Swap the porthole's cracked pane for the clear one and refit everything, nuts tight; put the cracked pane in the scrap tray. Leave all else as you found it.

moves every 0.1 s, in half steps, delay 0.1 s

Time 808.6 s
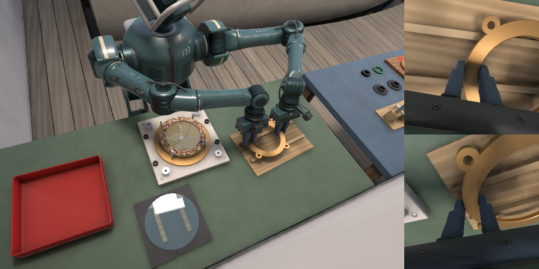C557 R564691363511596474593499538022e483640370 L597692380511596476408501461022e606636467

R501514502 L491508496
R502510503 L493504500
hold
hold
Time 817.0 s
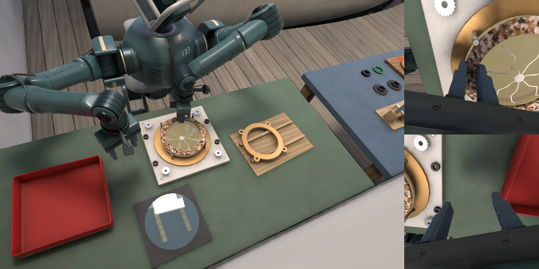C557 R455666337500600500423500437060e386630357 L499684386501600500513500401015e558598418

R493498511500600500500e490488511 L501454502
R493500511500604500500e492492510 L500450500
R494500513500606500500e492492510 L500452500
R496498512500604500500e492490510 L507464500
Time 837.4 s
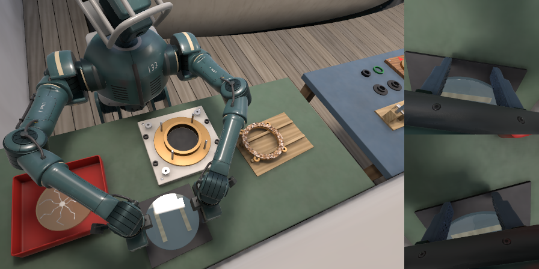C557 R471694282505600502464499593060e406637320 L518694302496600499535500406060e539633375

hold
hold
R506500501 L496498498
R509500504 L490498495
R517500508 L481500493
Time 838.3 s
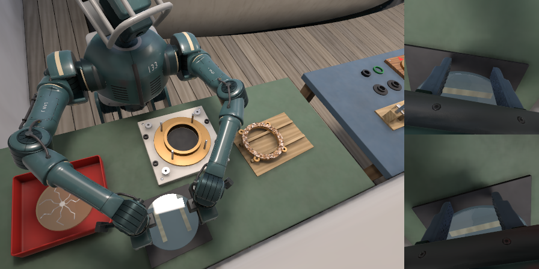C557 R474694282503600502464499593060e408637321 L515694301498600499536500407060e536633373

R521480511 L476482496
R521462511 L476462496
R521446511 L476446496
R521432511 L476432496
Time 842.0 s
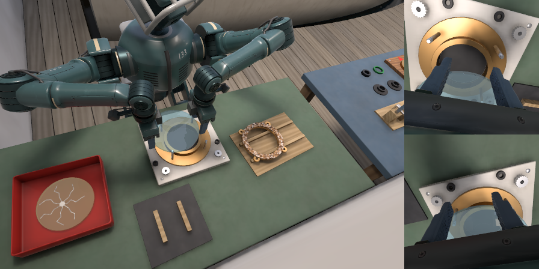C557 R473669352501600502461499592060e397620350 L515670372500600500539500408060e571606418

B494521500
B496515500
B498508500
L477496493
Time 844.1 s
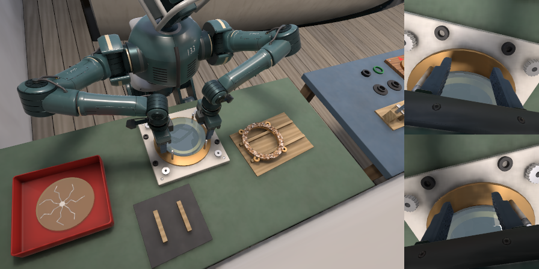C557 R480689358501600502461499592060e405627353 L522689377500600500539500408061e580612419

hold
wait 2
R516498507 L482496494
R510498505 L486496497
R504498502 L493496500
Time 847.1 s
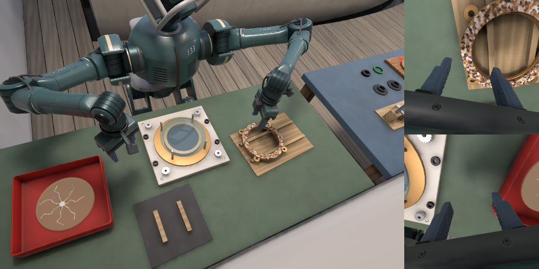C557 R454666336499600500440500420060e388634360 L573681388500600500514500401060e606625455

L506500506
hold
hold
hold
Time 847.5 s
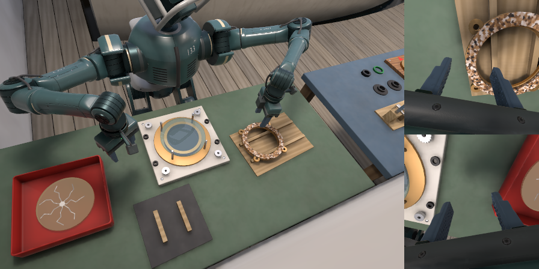C557 R454667336499600500439500420060e388634360 L576682390501600501514501401060e607627458

L502510499500500500475
L503522501
L504536500
L504542500
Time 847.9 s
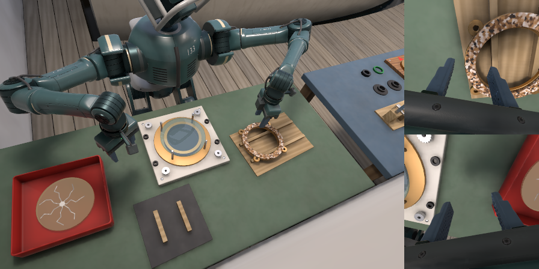C557 R454667336499600500439500420060e388634360 L576684390501600501514501401047e607628458

L502540499
L500530500
L500518500499500498500
L501510502
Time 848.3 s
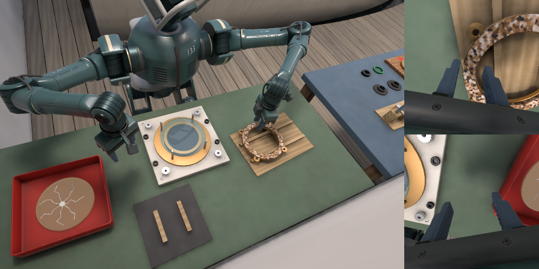C557 R454667336499600500439500420060e388634360 L577692390501600501514501401035e608630457

hold
L500502500
hold
hold
R500500500500500500475 L500500500500500500476
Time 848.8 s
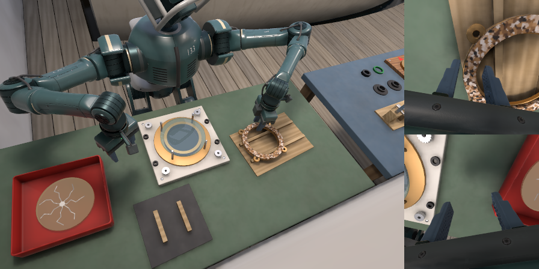C557 R454667336499600500439500420060e388634360 L577693390501600501514500401035e608631457

hold
hold
hold
hold
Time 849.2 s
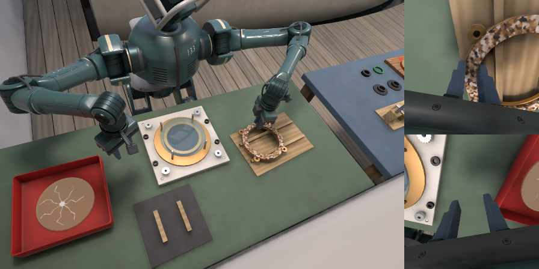C557 R454667336499600500439500420035e388634360 L577693390501600501514500401019e608631457

hold
R502500499500488500500 L502496499
R502500496500470500500 L499492498500500500490
R504500491500442500500 L489480497
R505500485499414498500 L468466498500500500495
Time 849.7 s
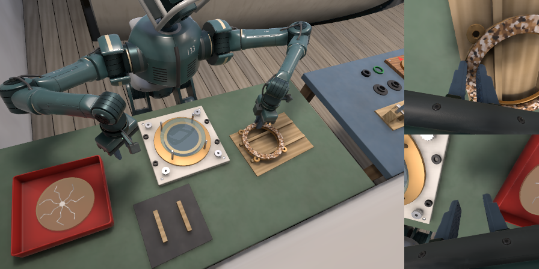C557 R455667336499600500447500415035e388635359 L577692390501600501513500401015e608631457

R507500481499394498500 L444452497
R509500480500384500500e513504490 L420442496e476454465
R509500480500382500500e511494495 L405442495501500502500e468446456
R507500481500382500500e508490497 L398446495e462446451
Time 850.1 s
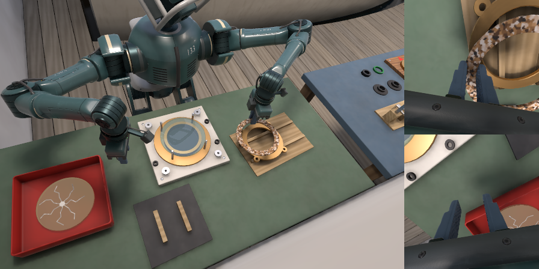C557 R456667332500600499515499401035e390636357 L566683390502600501514500401015e606625453

R507500481500380500500e511496495 L391460495e456452445
R509500480500380500500e512502493 L385478494e452456438
R507500481502382499500e514504492 L384494495e444460433
R507500481502382499500e511492495 L381500494
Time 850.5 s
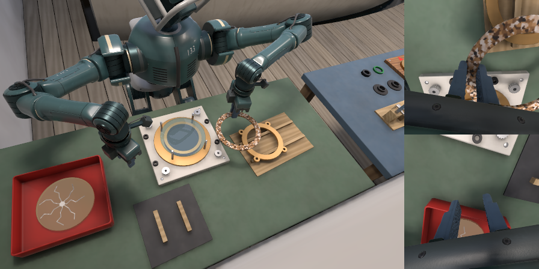C557 R458667328500600499584500445035e393635356 L545675389502600501514501401015e596614441

R507500484500398500500e509488499 L381500494
R507498489499424498500 L383500493499500503500
R505500492499454498500 L384500495
R501500497500480500500 L384500495
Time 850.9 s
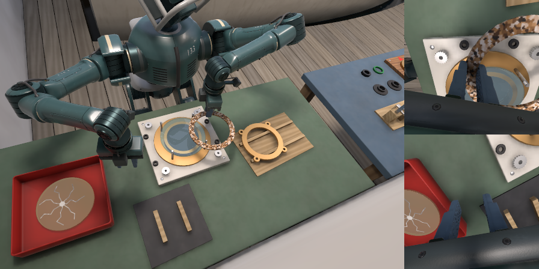C557 R459667325500600500599499513035e395634356 L520675388502600501514501401015e582607427

R500500500500494500500 L401502496
R500500500 L425500497
L457500499
L483500499
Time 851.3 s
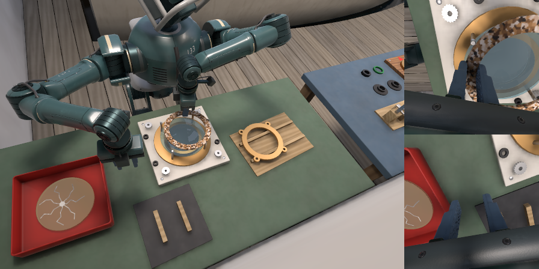C557 R459667325501600500597499523035e395634355 L500675387502600501514501401015e566603417

L497500499
hold
hold
L502504499
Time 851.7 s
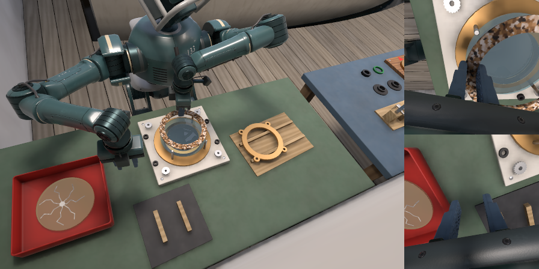C557 R459667325501600500597499523035e395634355 L498675387501600501514500401015e564603416

L502510499
L503516501
L503522501
L503530501
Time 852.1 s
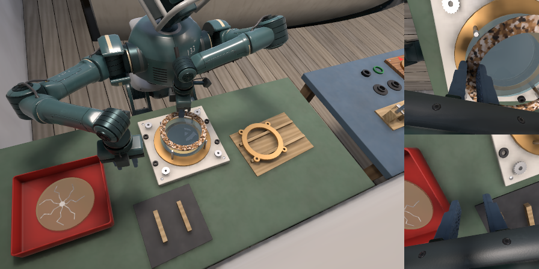C557 R459667325501600500597499523035e395634355 L498677387501600501514500401015e564604415

L500534500
L500534500
L500530500
L500522500
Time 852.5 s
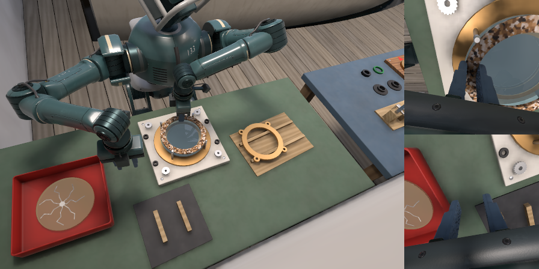C557 R459667325501600500597499523035e395634355 L498684387501600501514501401015e564606413

L499512498
hold
L500502500
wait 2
L500502500500500500520
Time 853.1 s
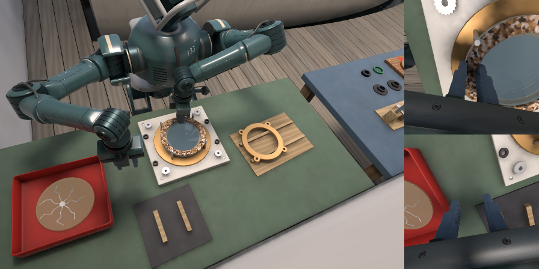C557 R459667325501600500597499523035e395634355 L498686387501600501514500401015e564607412

hold
L500500500
hold
hold
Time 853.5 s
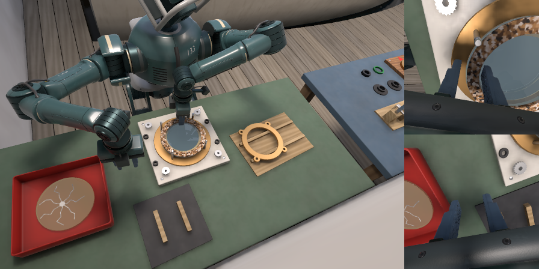C557 R459667325501600500597499523035e395635355 L498686387501600501514500401035e563607412

R500498500
L500494500
R500500500 L500482500
R502502499 L502464499500502500500
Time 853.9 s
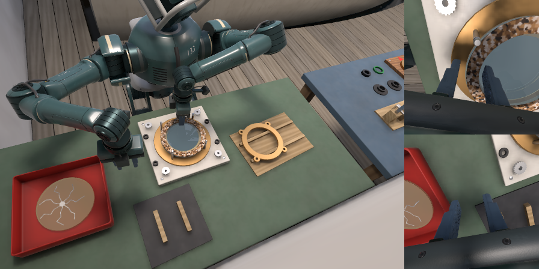C557 R459666325501600500597499523035e395634355 L499686387501600501514500401035e564607412

R503502498 L506448494500504500500
R513504494 L518448479500514500500
R527506486 L536462456500528500500
R540508477 L553482434500540500500
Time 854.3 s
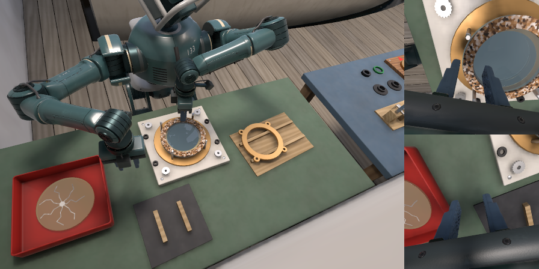C557 R461667324501600500597499523035e396634355 L501676384501600501507500400035e566605415

R551510473 L564494418500548500500
R555510471 L570500412500552500500
R556510470 L572502411500556500500
R557512474 L572502415499554498500
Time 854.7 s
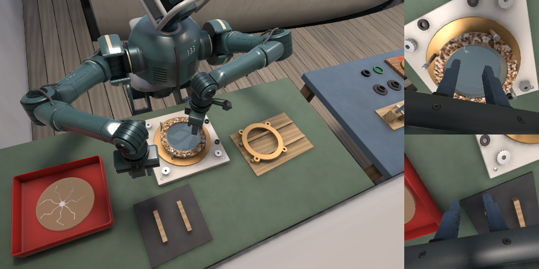C557 R471669318500600500597500522035e406634351 L514674367501600501473501404035e572613413

R557512479 L574502421499554498500
R564512493497498499500 L575502442496546498500
R573512516494498499500 L574506475495536496500
R585512539492496498500 L579508505493528493500
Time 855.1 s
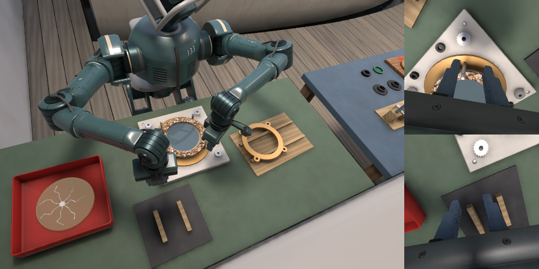C557 R484671315501600499597500523035e417634348 L529675353501600501441501419035e575620410

R591512552491494496500 L581510525493522493500
R592514558491494496500e558490499 L581510532493518493500
R592514561491494496500 L580510535493518493500
R592514561492494498500 L580510535493518493500
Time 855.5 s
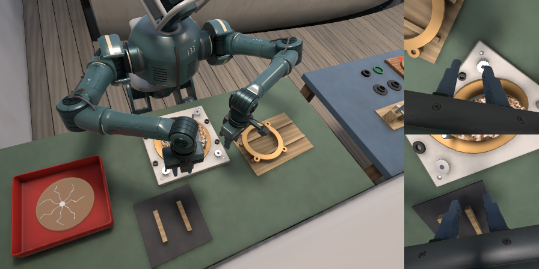C557 R503674326502600493596500527035e429633347 L545677358506600496429501429035e586622418

R594514560492494498500 L580512535493518493500e551508563
R595514559491494496500 L580512535493518493500
R592514558491494496500 L580510535494518494500
R592516561492494495500 L582510534494516494500
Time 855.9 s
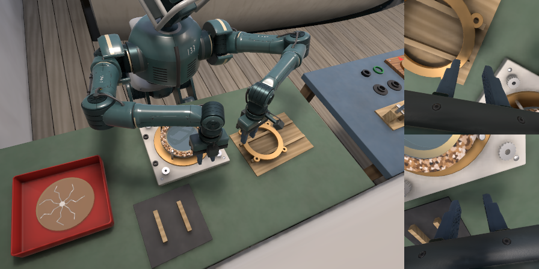C557 R522677338504599486595500531035e444632349 L562679365510599489421501439035e597624431

R594516560492494495500 L583510535493516493500
R594514560491494496500 L582510536491516494500
R594514560491494496500 L580510535492518495500
R594514560491494496500 L580512535492518495500
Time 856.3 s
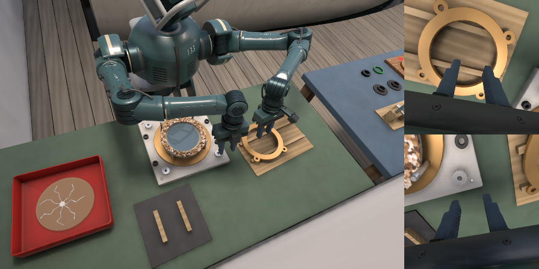C557 R542680350507598480594500535035e461632354 L578681372512598483414501449035e606630446

R590514557492494495500 L578512534494518494500e519526573
R578512550493496497500 L567510529494514494500
R558508537495496496500 L550506520495510496500
R534504521 L529504513497506499500
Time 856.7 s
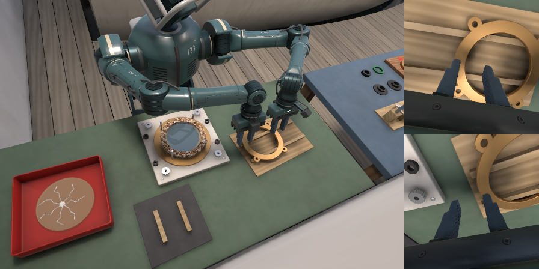C557 R559682361510596476592500538035e478633365 L593683379512596477409502460035e610636461

R514502508 L512500504
hold
hold
hold
hold
